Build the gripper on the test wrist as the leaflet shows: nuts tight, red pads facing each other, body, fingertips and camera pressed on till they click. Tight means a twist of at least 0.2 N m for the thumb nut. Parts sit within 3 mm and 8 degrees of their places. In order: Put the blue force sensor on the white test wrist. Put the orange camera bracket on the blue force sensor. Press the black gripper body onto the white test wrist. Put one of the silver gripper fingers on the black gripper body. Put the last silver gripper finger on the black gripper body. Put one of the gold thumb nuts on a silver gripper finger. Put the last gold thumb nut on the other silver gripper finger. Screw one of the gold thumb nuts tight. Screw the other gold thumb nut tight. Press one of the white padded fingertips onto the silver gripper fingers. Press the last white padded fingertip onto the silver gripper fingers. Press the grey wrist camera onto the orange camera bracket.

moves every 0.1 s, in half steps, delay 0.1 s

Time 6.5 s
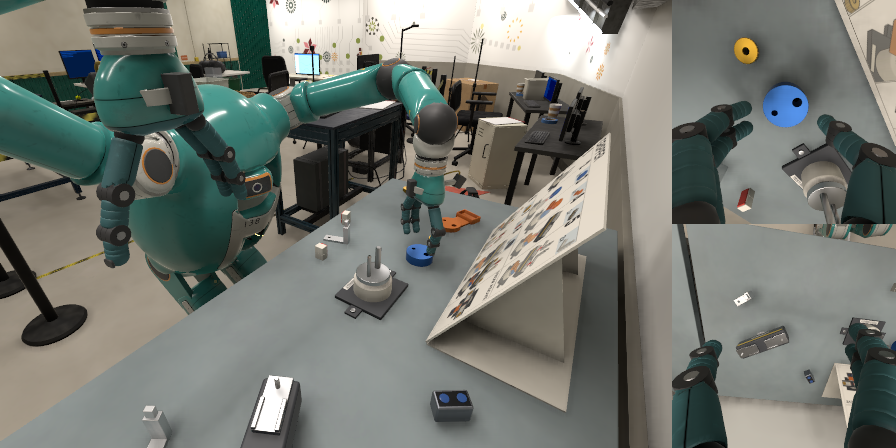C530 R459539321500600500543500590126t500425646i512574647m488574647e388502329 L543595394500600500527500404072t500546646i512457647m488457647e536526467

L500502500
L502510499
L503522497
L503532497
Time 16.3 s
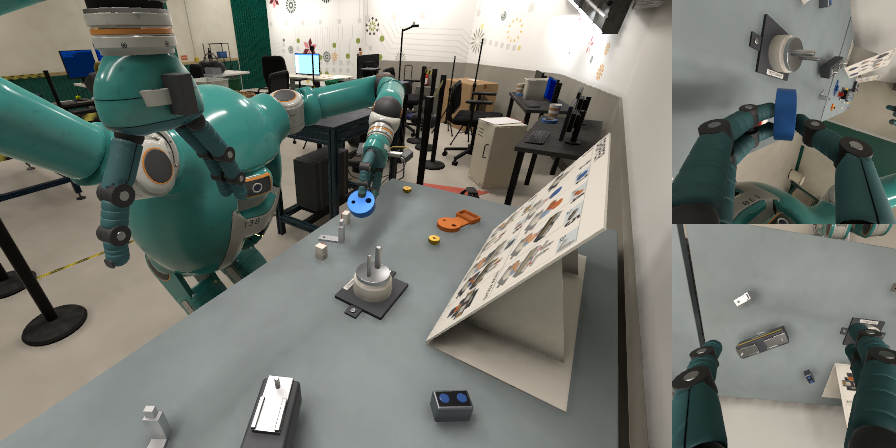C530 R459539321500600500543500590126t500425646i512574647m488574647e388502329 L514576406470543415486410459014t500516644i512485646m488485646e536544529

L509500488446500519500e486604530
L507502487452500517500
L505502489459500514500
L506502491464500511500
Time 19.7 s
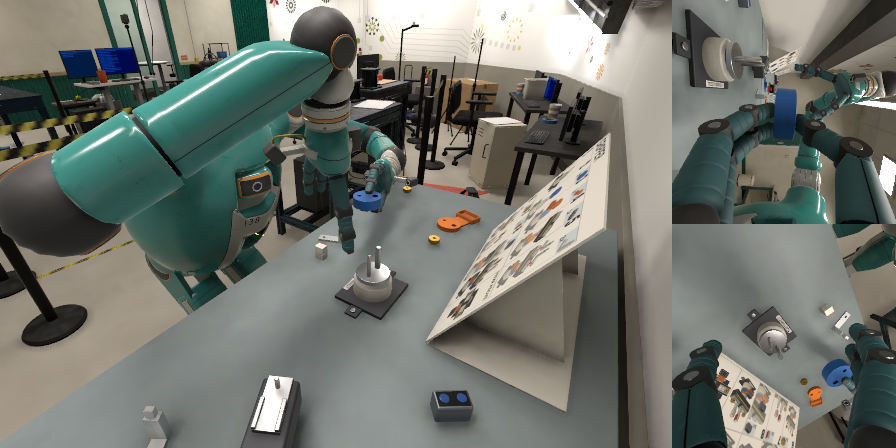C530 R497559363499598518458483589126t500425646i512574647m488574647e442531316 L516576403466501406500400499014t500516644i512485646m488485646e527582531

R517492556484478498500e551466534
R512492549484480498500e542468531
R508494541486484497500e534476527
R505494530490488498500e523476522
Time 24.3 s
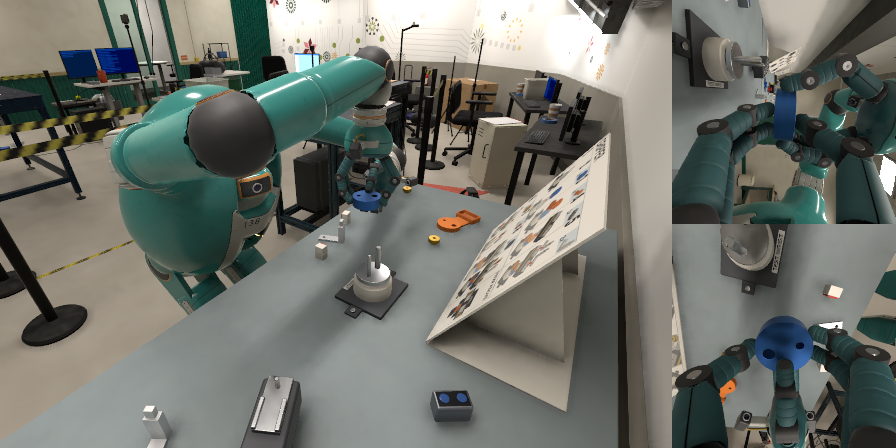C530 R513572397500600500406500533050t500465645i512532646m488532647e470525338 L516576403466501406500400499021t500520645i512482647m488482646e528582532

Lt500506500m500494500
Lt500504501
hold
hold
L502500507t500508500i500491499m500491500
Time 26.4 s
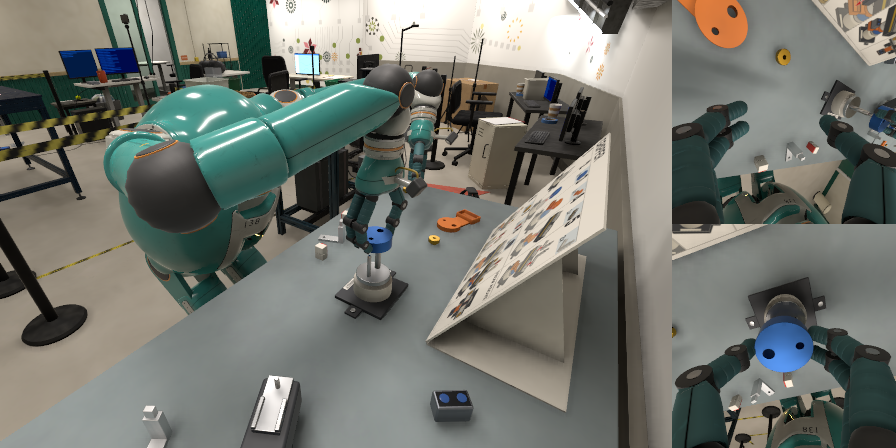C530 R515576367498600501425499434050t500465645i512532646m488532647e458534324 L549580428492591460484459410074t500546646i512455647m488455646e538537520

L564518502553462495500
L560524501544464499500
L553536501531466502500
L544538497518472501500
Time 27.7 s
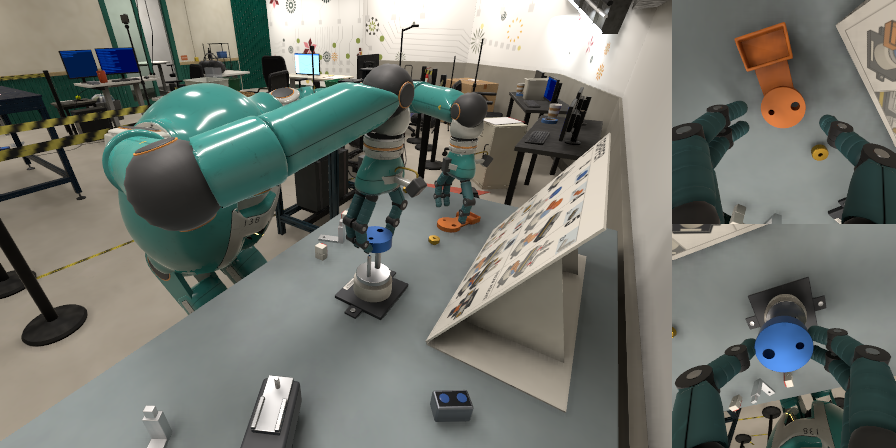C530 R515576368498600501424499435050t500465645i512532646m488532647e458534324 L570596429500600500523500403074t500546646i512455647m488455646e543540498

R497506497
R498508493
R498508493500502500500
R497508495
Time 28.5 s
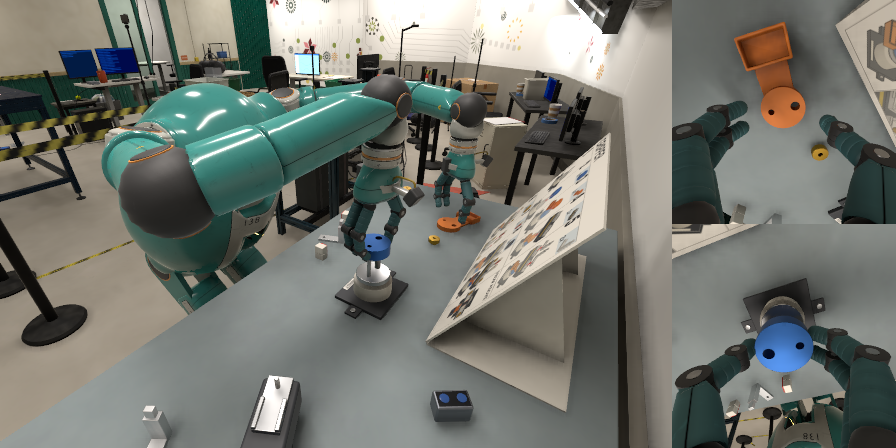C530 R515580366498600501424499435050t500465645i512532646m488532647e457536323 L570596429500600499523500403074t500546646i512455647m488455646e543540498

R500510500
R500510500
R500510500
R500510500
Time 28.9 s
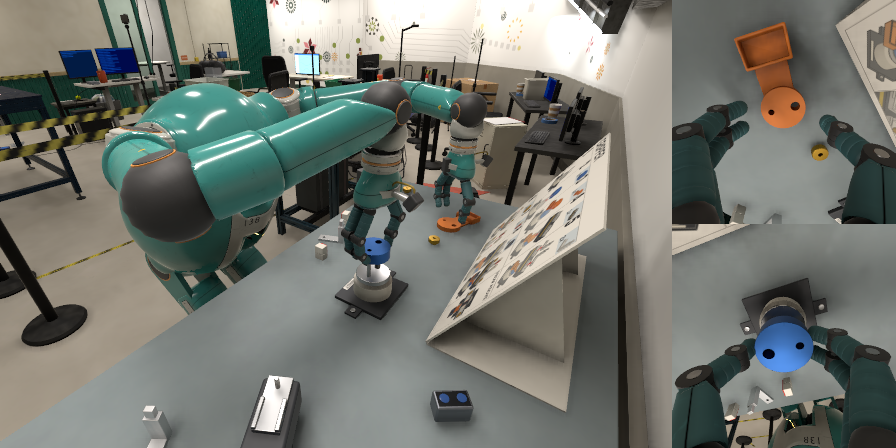C530 R515583366498600501424499435050t500465645i512532646m488532647e457537322 L570596429500600499523500403074t500546646i512455647m488455646e543540498

R500510500
R500510500
R500510500
R500510500
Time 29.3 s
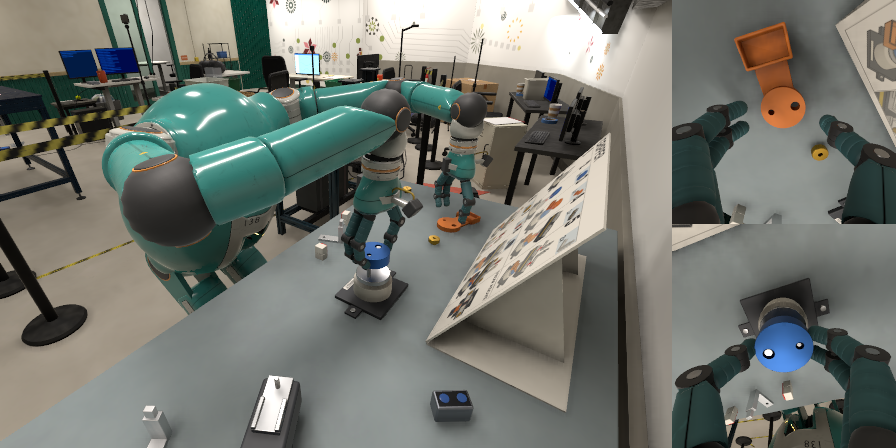C530 R515585366498600501424499435050t500465645i512532646m488532647e457538322 L570596429500600499523500403074t500546646i512455647m488455646e543540498

R500510500
R500510500
R500510500
R500510500
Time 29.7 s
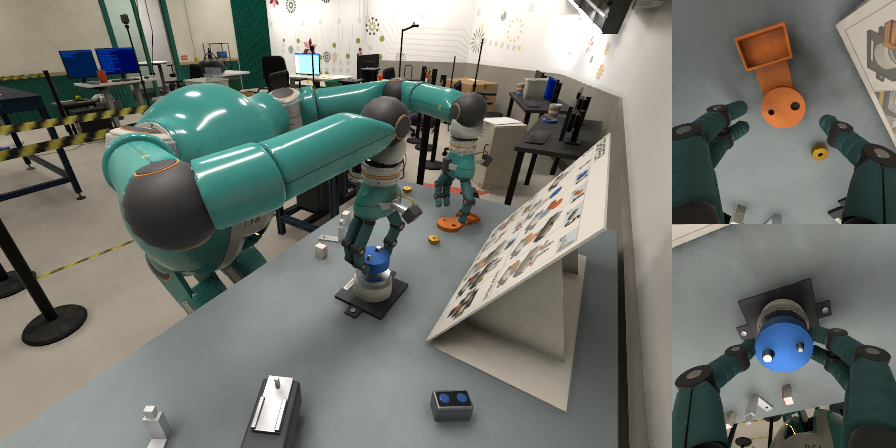C530 R515587366498600501424499435050t500465645i512532646m488532647e457539322 L570596429500600499523500403074t500546646i512455647m488455646e543540498

R500510500
R500510500
R500510500
R500508500
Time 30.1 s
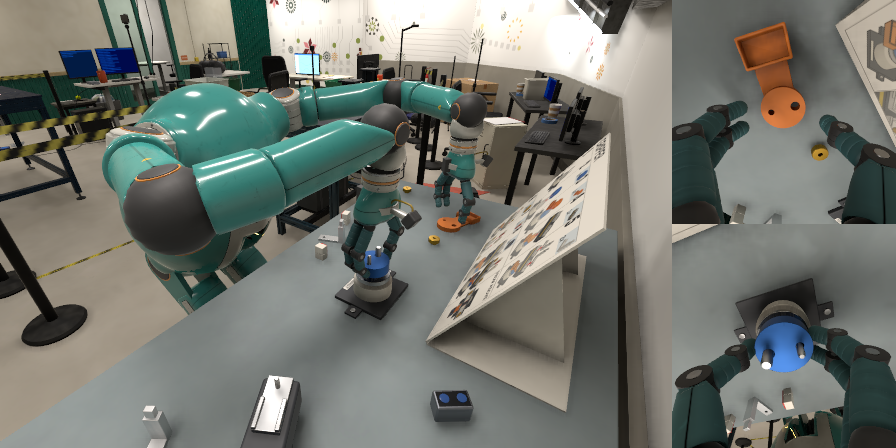C530 R515589366498600501424499435050t500465645i512532646m488532647e457540322 L570596429500600499523500403074t500546646i512455647m488455646e543540498

R500508500
R500510502
R498510501
R498510500
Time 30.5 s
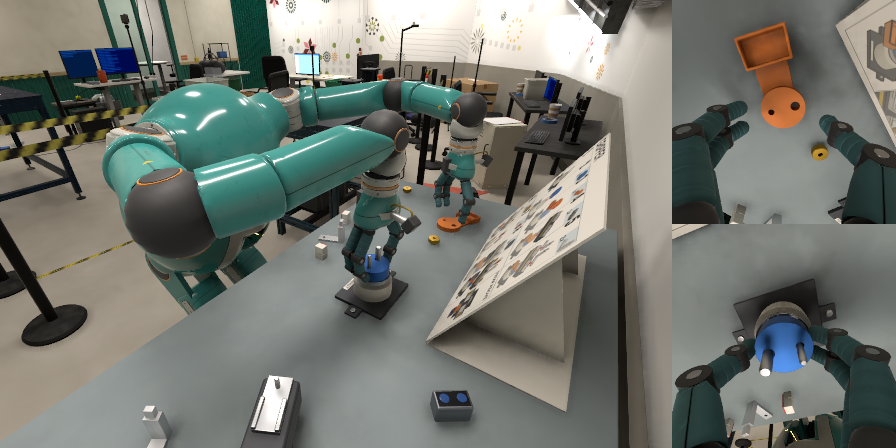C530 R515591366498600500424499435050t500465645i512532646m488532646e457541322 L570596429500600499523499403074t500546646i512455647m488455646e543540498

R500500500
hold
hold
hold
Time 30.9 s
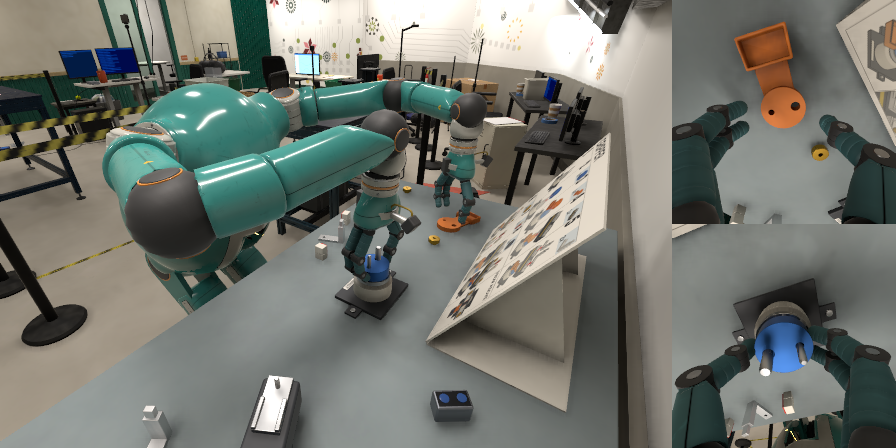C530 R515591366498600501424499435050t500465645i512532646m488532646e457541322 L570596429500600499523500403074t500546646i512455647m488455646e543540498

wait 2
Rt500514497i500489498m500489498
Rt500501500i500499500m500499500
Rt500499500i500501500m500501500
Rt500498500i500502500m500502500
Rt500497500i500503500m500503500
Rt500496500i500506500m500505500
Rt500496500m500505500
Rt500498500m500503500
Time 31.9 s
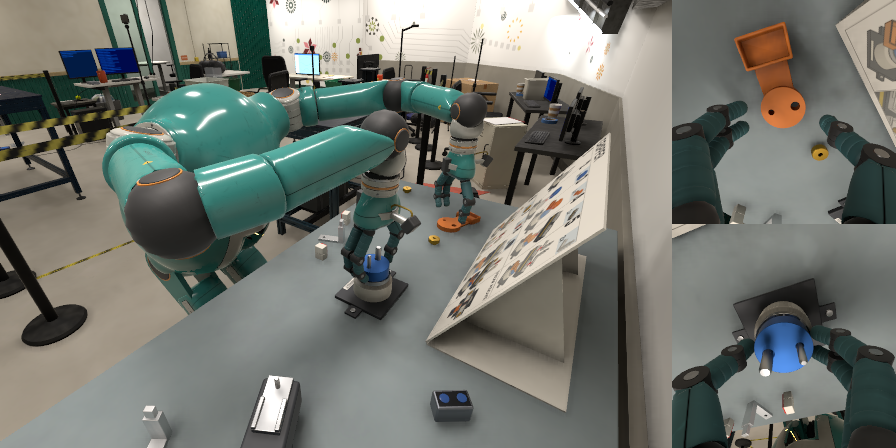C530 R515591366498600501424499435061t500460645i512538647m488538647e457541322 L570596429500600499523500403074t500546646i512455647m488455646e543540498

hold
hold
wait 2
L498518500
L496534499t500496500i500504500m500504500
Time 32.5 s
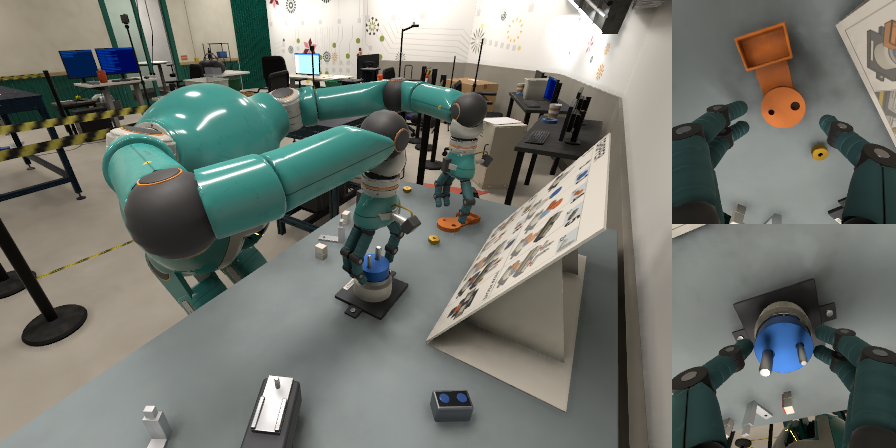C530 R515591366498600501424499435063t500459645i512539647m488539647e457541322 L570599428500600499523499403074t500546646i512455647m488455646e543540498

L496540499502498500500t500495500i500505500m500505500
L500534500t500495500m500505500
L500520500t500495500i500505500m500505500
L500508500t500495500i500505500m500505500
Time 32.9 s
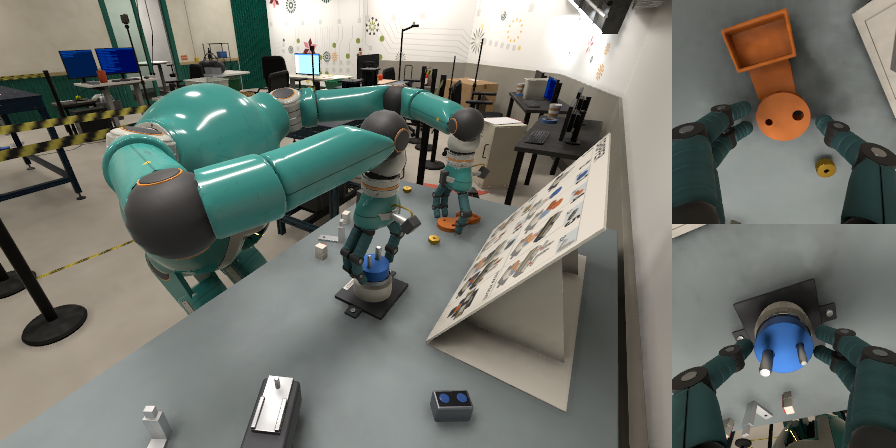C530 R515591366498600501424499435063t500459645i512539647m488539647e457541322 L570605428500600500524500403062t500540646i512461647m488461646e543544498

Lt500495500i500505500m500505500
Lt500495500i500505500m500505500
Lt500495500i500505500m500505500
Lt500499500i500505500m500505500
Lt500495499i500504499
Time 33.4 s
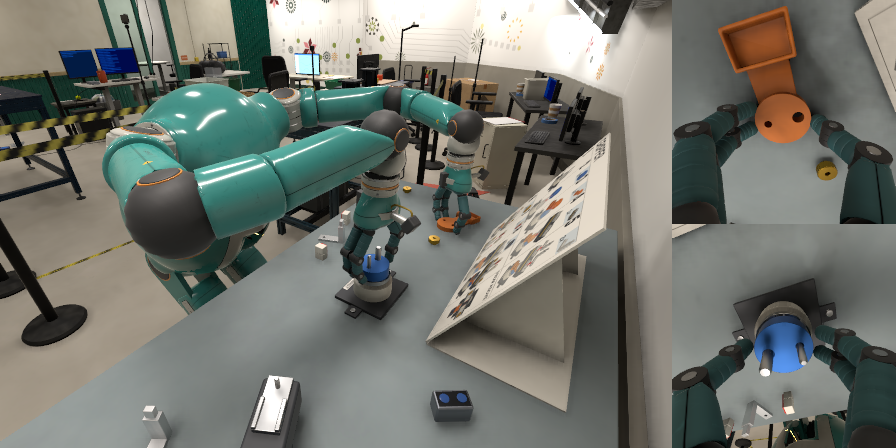C530 R515591366498600501424499435063t500459645i512539647m488539647e457541322 L570605428500600500524500403053t500536646i512466647m488467647e543544497

Lt500483496i500511498m500511498
Lt500473492i500518496m500518496
Lt500472491i500521495m500520495
R498496500 L500496500t500472491i500523494m500523494
R497480495 L497480497
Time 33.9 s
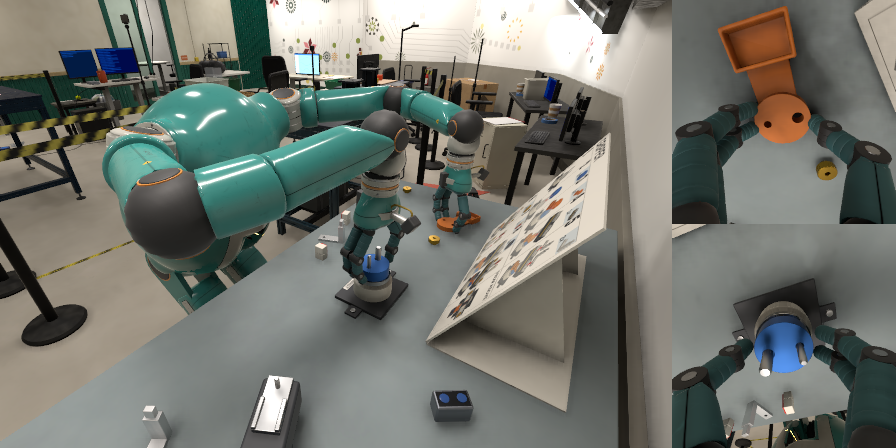C530 R515591366498600501424499435063t500459645i512539647m488539647e456541322 L570605428500600500524500403050t500533645i512466647m488467647e543544498

R498466483500502500500t500498500i500503500m500503500 L490462489500494500500
R493466447500510500500 L470452465500474500500
R485476412500518500500 L447450441500452500500
R481486390500526500500 L436454426500432500500
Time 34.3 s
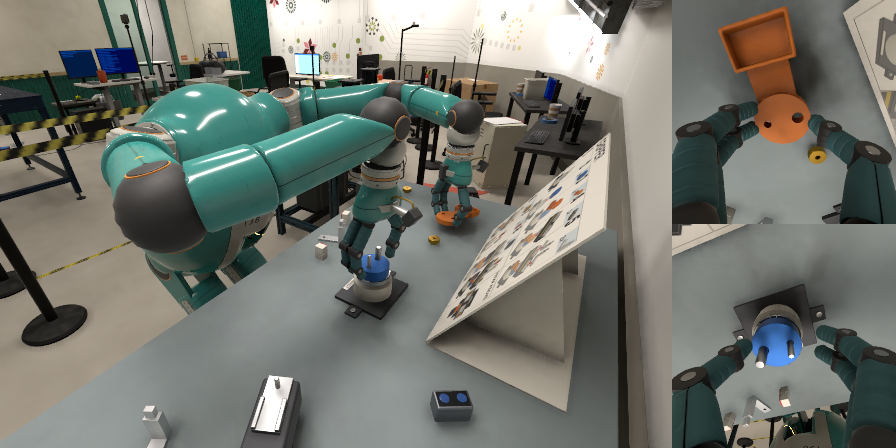C530 R514585359498600501421499439067t500457645i512541647m488541647e450538318 L565597423500600500536500407050t500533645i512467647m488467647e543539493

R480490385500530500500 L434460426500420500500
R477490387500534500500 L440464429500416502500
R473490388498538500500 L443466434500416502500
R462492391498540500500 L442466436500416500500
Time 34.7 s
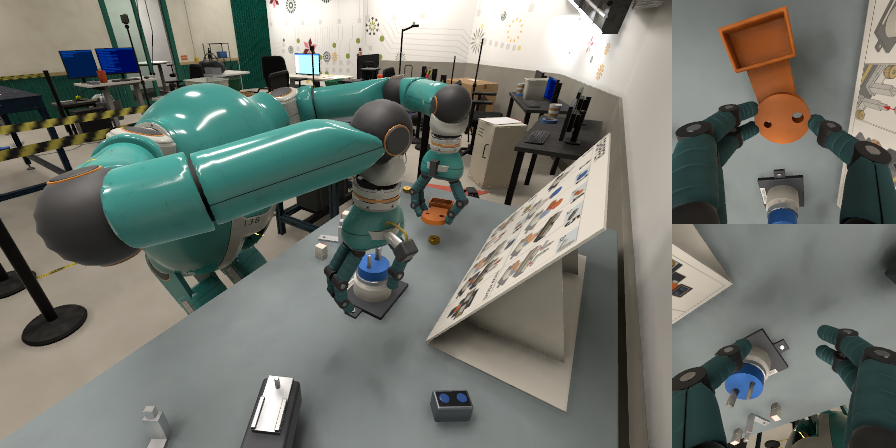C530 R509582334498600502409499459067t500457645i512542647m488542647e437537313 L552588407500600500582500443050t500533645i512467647m488467647e541535479

R448494396498538500500 L442468436500416500500e480470441
R438492402498538500500e425484487 L443468434500416502500
R431492408498538500500e422478490 L443466434500416502500
R425492413498534500500 L438464428500416500500
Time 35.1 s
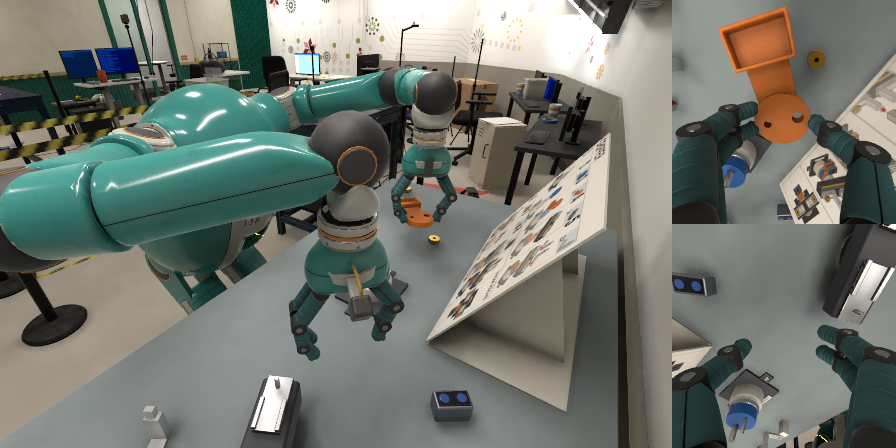C530 R495580309500600501400500491067t500457645i512542647m488542647e422534310 L538580391500600500600500510050t500533645i512467647m488467647e535528465

R422496416498530500500 L434468426500420500500
R430500425498524500500 L438472428498434500500
R442508438500516500500 L447484439498452500500
R466522463500510500500 L468506463498474500500
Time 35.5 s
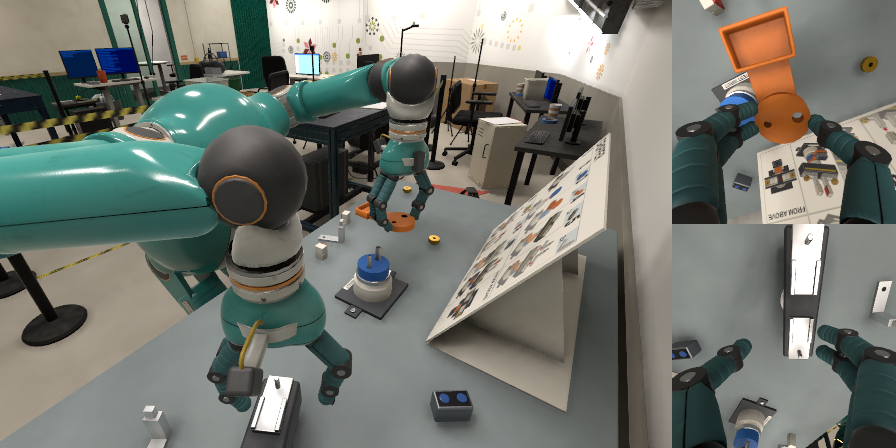C530 R480581293500600501400500510067t500457645i512542647m488542647e408532309 L525574376500600499583500556050t500533645i512467647m488467647e526524450

R487530486 L487524486500490502500
R498522500 L499522498
hold
hold
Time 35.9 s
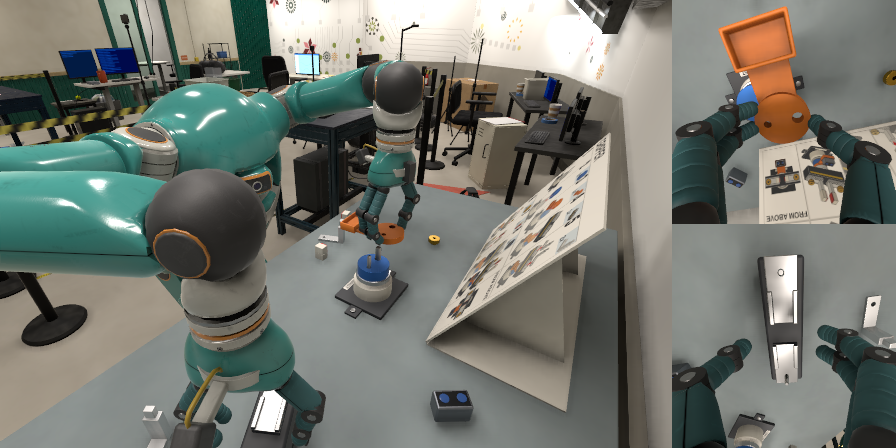C530 R478585291500600501401500511067t500457645i512542647m488542647e406532309 L523578374500600499580501559050t500533645i512467647m488467647e525526448

hold
L492500492
L482502483
L471502474
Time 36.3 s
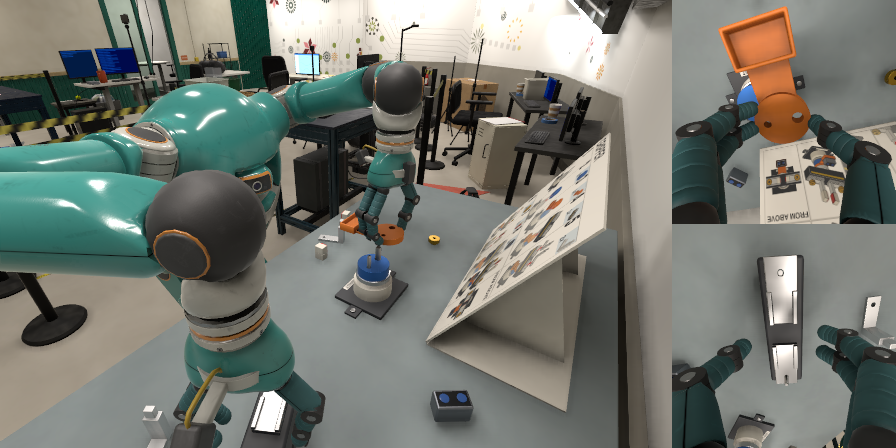C530 R478585291500600501401500511067t500457645i512542647m488542647e406532309 L521578372499600499581501559050t500533645i512467647m488467647e524526446

L470504474502498500500
L478508480
L488512489500500500500
L495508495
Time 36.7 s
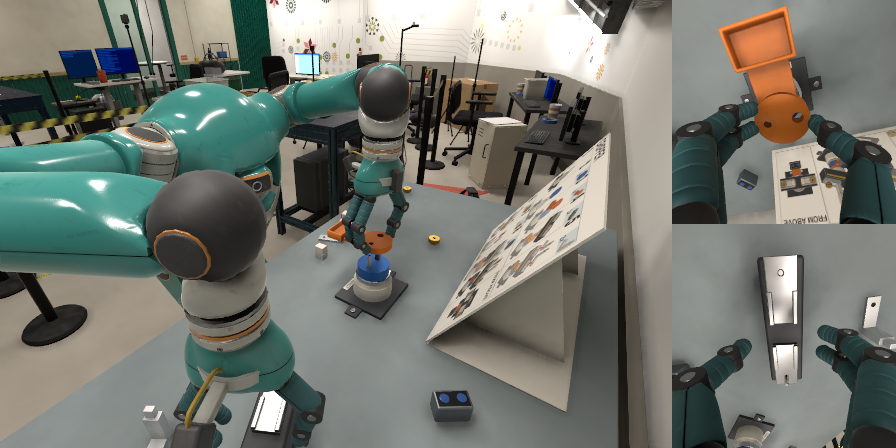C530 R478585291500600501401500511067t500457645i512542647m488542647e406532309 L516579368499600500580500560050t500533645i512467647m488467647e520527442

hold
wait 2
L500500500
L500502500
L500506500
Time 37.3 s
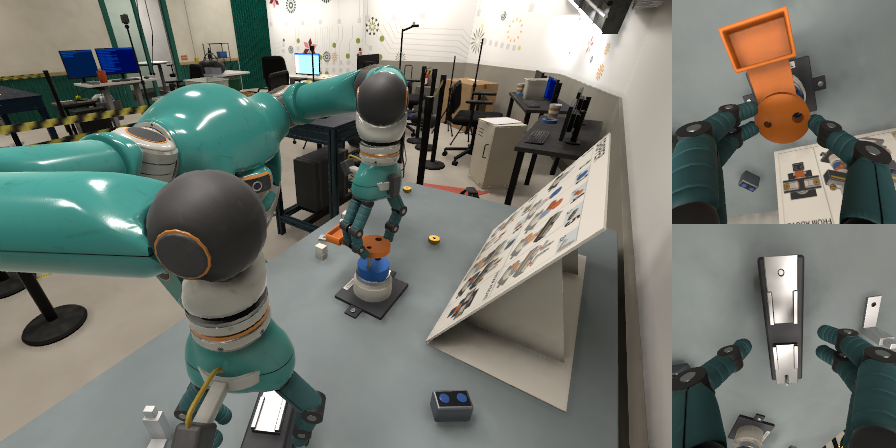C530 R478585291500600501401500511067t500457645i512542647m488542647e406532309 L516580367499600500580501560050t500533645i512467647m488467647e520527441

L500508500
L500510500
L500510500
L500510500
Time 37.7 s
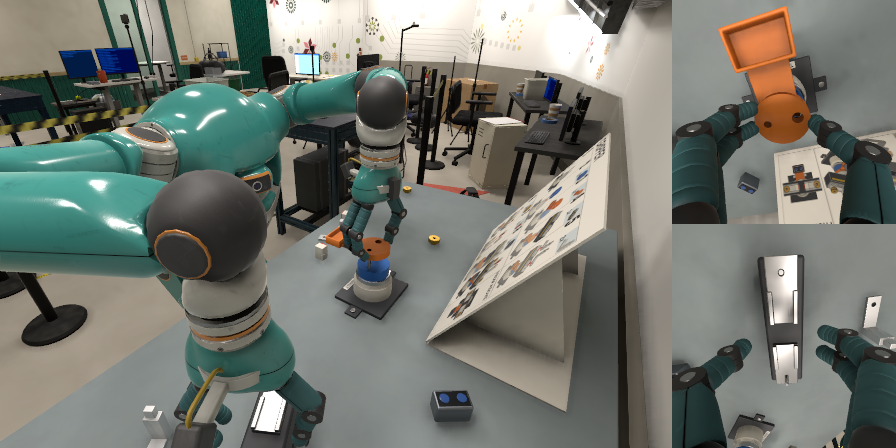C530 R478585291500600501401500511067t500457645i512542647m488542647e406532309 L516582367499600500580501560050t500533645i512467647m488467647e521528442

L500510500
L500512500
L500512500
L500510500
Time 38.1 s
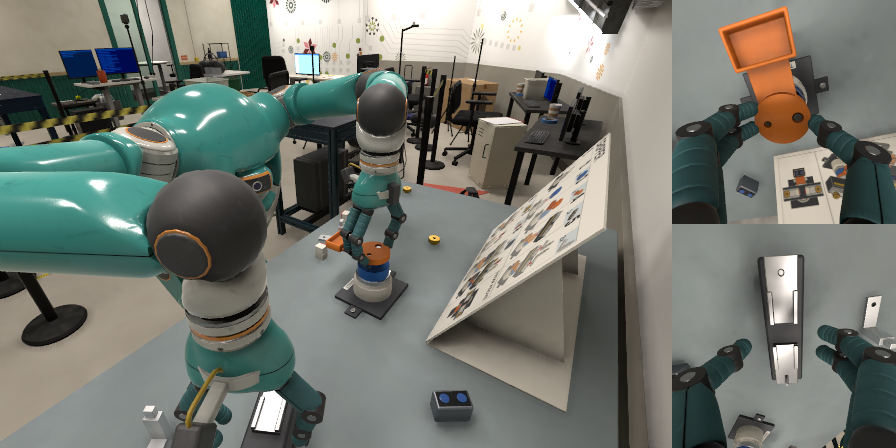C530 R478585291500600501401500511067t500457645i512542647m488542647e406532309 L516584367499600500580501560050t500533645i512467647m488467647e521529442

L500510500
L500510500
L500510500
L500510500
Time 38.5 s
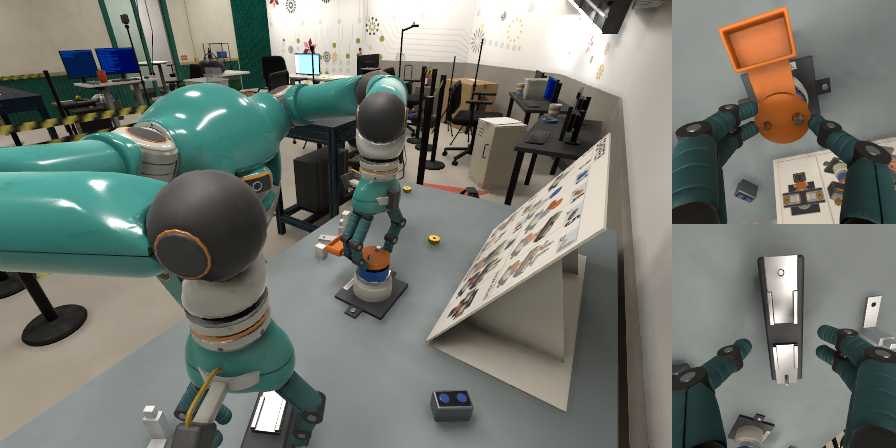C530 R478585291500600501401500511067t500457645i512542647m488542647e406532309 L516586367499600500580501560050t500533645i512467647m488467647e521530442

L500510500
L500508500
hold
L500500500
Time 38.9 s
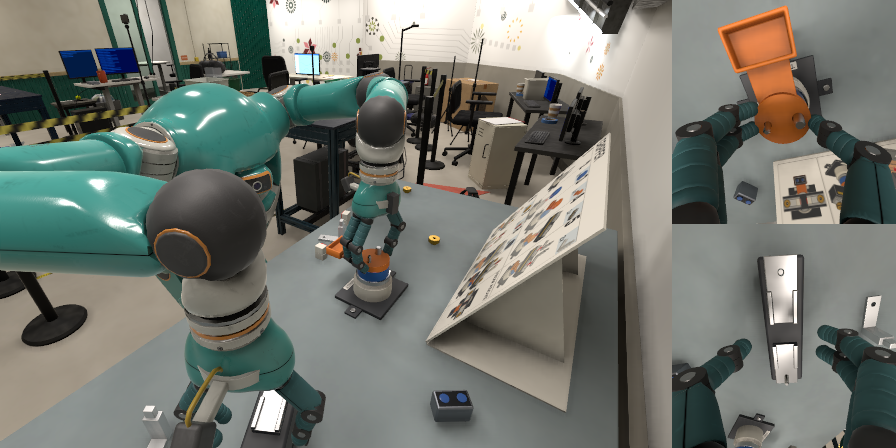C530 R478585291500600501401500511067t500457645i512542647m488542647e406532309 L516587367499600500580501560049t500533645i512467646m488467646e522531442

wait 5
Lt500483496i500514497m500514497
Lt500497500i500502500m500503500
Lt500501500i500499500m500499500
Lt500502500i500498500m500498500
Lt500503500i500497500m500497500
Lt500505500i500495500m500495500
hold
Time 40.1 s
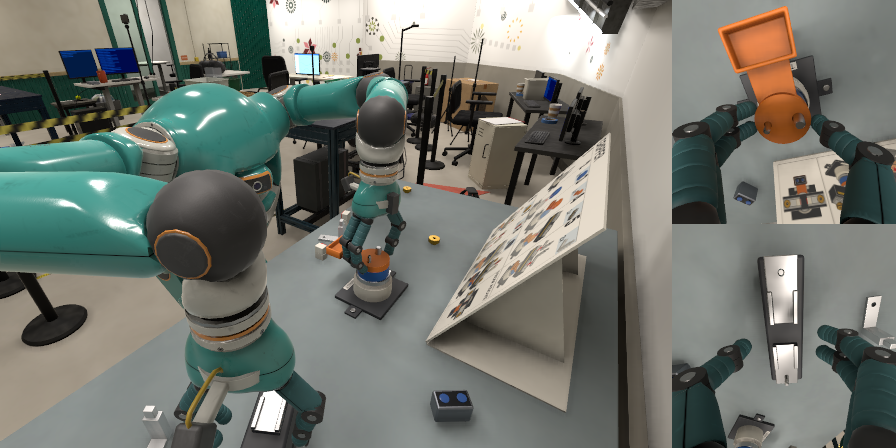C530 R478585291500600501401500511067t500457645i512542647m488542647e406532309 L516588367499600500580501560058t500538645i512463647m488463647e522531441

Li500498500
Lm500499500
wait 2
R496514499
R494528499
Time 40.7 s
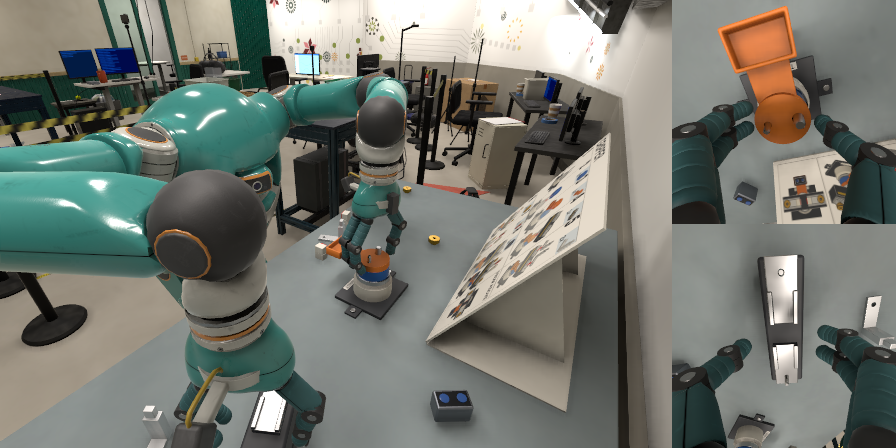C530 R478586291500600501401500511067t500457645i512542647m488542647e406532309 L516588367499600500580501560063t500541645i512461647m488461647e522531441

R496536499
R498538500t500504500i500496500m500496500
R500534500t500505500i500495500m500495500
R500528500t500505500i500495500m500495500
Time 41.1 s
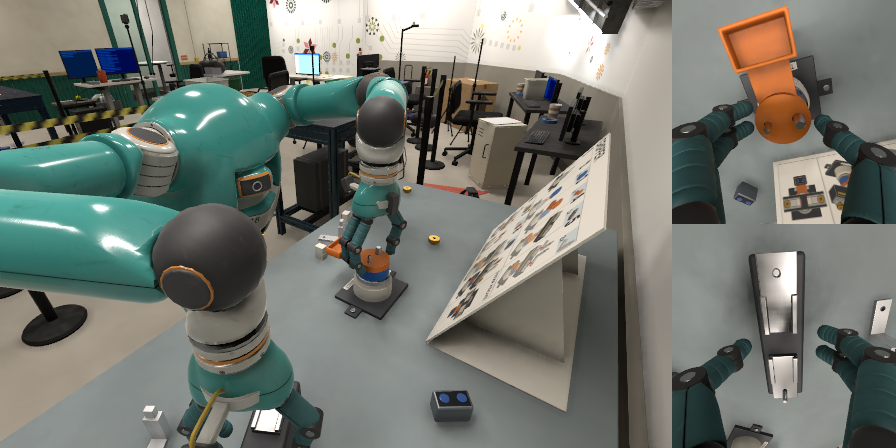C530 R478594291500600501401500511062t500460645i512539647m488539647e405534309 L516588367499600500580501560063t500541645i512461647m488461647e522531441

Rt500505500i500495500m500495500
R500504500t500505500i500495500m500495500
R500500500t500505500i500495500m500495500
Rt500505500i500495500m500495500
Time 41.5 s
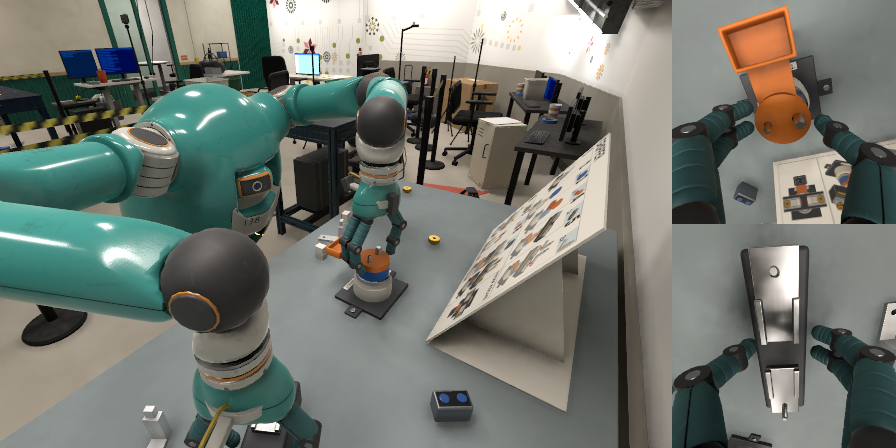C530 R478596291500600501401500512052t500465645i512534647m488534647e405534309 L516588367499600500580501560063t500541645i512461647m488461647e522531441

Rt500500501i500495500m500495500
Rt500499500i500495500m500495500
Ri500495500m500495500
Ri500495500m500495500
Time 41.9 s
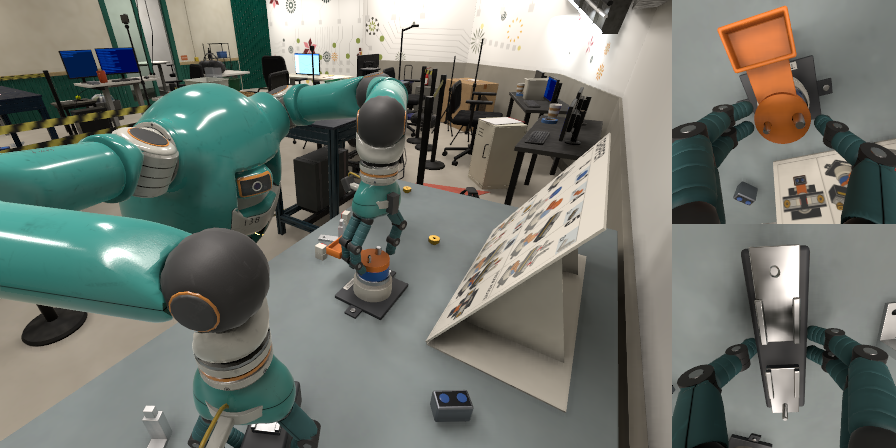C530 R477596291500600501401500512046t500465646i512528647m488528647e405534309 L516588367499600500580501560063t500541645i512461647m488461647e522531441

Rt500502500i500499500m500499500
Rt500518496i500489497m500489497
Rt500534488i500477492m500477492
Rt500542480i500468487m500468487
R503488503 L500486502
R506468510t500541481i500467487m500467487 L500464502
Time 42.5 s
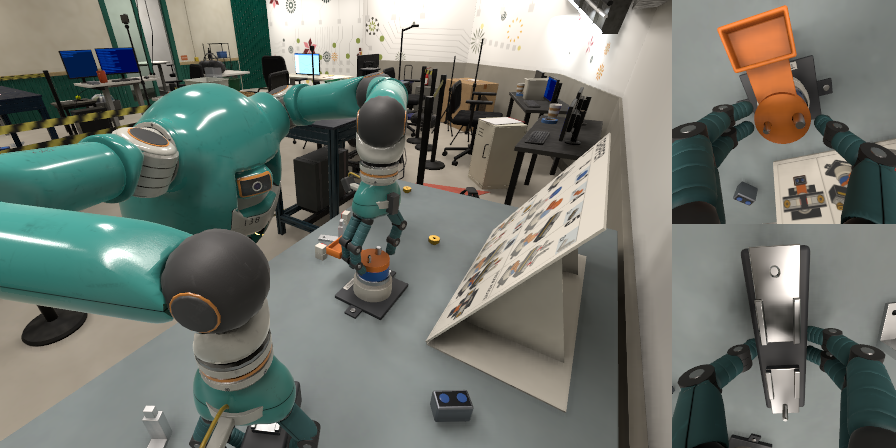C530 R478595291500600501401499512041t500469645i512527646m488527646e405534309 L516587367499600500580501560063t500541645i512461647m488461647e522530442

R523450531499504498500m500466486 L493450521500508500500
R546446563498512500500 L481450559500524500500
R566452589500516500500 L471466592500544500500t500492500i500508500m500508500
R574458599500520500500 L466490611500562500500t500488500i500512500m500512500
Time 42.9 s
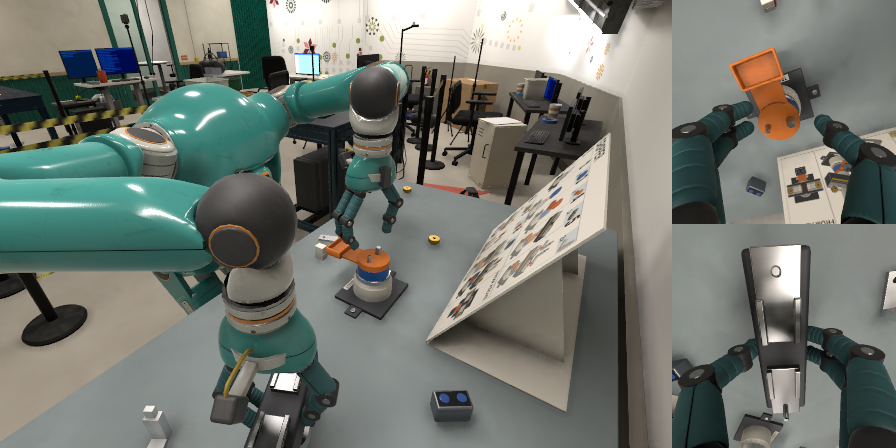C530 R486586303500600500402500519041t500469645i512527646m488527646e412534309 L512577378500600500589500545060t500539645i512462647m488462647e527524451

R571464601500524500500e577496507 L462508618502574500500t500488500i500512500m500512500
R571466601500526500500 L461516620502578500500t500489500i500511500m500512500
R572466599500526500500 L463520612502572500500t500493499i500505499m500505499
R572466599500526500500 L466524601502558500500t500498500i500503500m500503500
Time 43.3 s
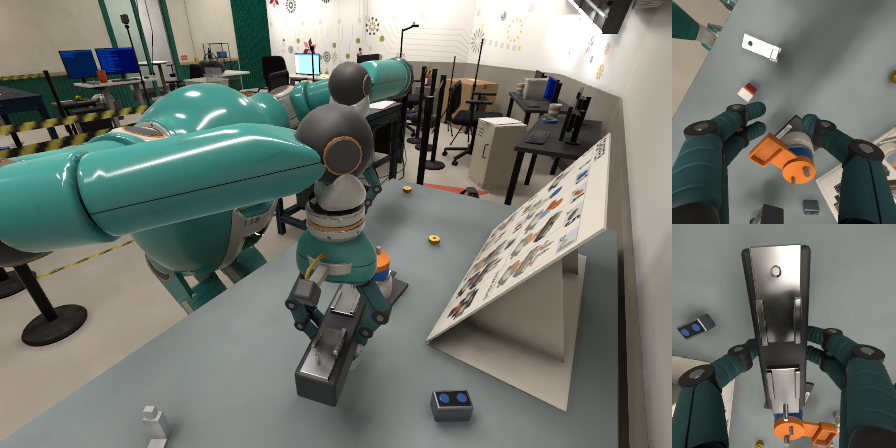C530 R502579325500600500407500537041t500469645i512527646m488527646e430534311 L504579403501600499600499492032t500525645i512475647m488476647e536526470

R572464599500526500500 L475530574501538502500t500495499i500505499m500505499
R572466599500524500500 L486536540501518502500t500486496i500511497m500512497
R569468594500522498500 L495532513t500497500i500502500m500502500
R561470586499518498500 Lt500504501i500498501m500497501
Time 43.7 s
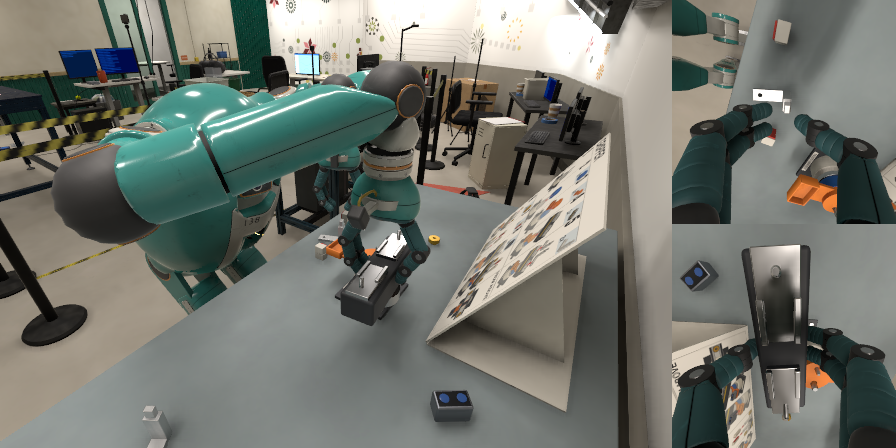C530 R519572348500600500416500554041t500469645i512527646m488527646e451532319 L501587413500600500597500474019t500517644i512482645m488482645e539530477

R548474570498512500500 Lm500495502
R537480551500508500500e543480536 L500500502t500504501
R521488530e521478522
R509492513e504490507
